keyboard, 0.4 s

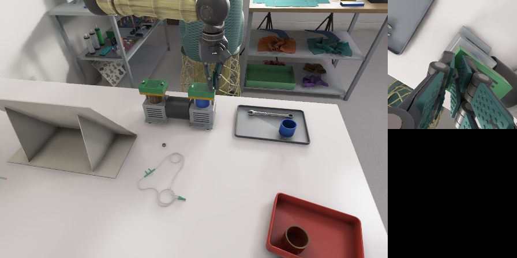R 42 421 641, 0 100 0, -99 0 -14, 8. Base. Camera 603, -4 71 71, 100 5 0

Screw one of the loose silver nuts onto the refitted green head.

> f3 e27 x8
